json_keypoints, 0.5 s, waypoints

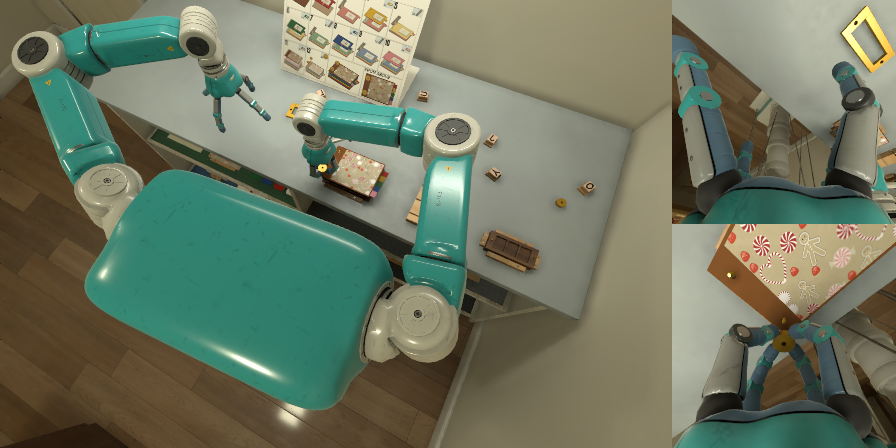R 369 50 66, -1 0 -100, -100 9 1, 20, tips 0 -17 123, 16 0 123, 0 16 123, -17 0 123. L 396 289 179, 0 0 -100, 100 -8 0, 124, tips 0 69 123, 94 0 110, 0 -69 123, -96 0 108. Base. Camera -12 -202 845, 29 19 -94, 38 -92 -6
{"right": {"points": [369.4, 50.3, 186.5, 388.4, 48.1, 66.4, 348.9, 51.7, 66.6], "thumb": [0.0, -16.5, 122.7], "index": [16.4, 0.0, 122.9], "middle": [0.0, 16.5, 122.8], "ring": [-16.5, 0.0, 122.7]}, "left": {"points": [396.4, 289.2, 299.4, 468.3, 282.7, 179.5, 324.7, 294.9, 179.4], "thumb": [0.0, 68.8, 123.4], "index": [94.5, 0.0, 110.1], "middle": [0.0, -68.7, 123.3], "ring": [-96.0, 0.0, 108.5]}, "base": [0.0, 0.0, 0.000]}

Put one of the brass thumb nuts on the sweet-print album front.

{"right": {"points": [376.8, 41.4, 183.3, 388.4, 40.0, 63.3, 363.8, 42.2, 63.4], "thumb": [0.0, -8.0, 118.6], "index": [3.4, -1.0, 116.9], "middle": [0.0, 4.5, 117.4], "ring": [-4.5, -1.0, 116.7]}, "left": {"points": [396.5, 289.1, 299.5, 468.1, 282.6, 179.5, 325.0, 294.8, 179.4], "thumb": [0.0, 69.1, 123.4], "index": [96.1, 0.0, 108.6], "middle": [0.0, -68.6, 123.4], "ring": [-95.7, 0.0, 108.9]}}
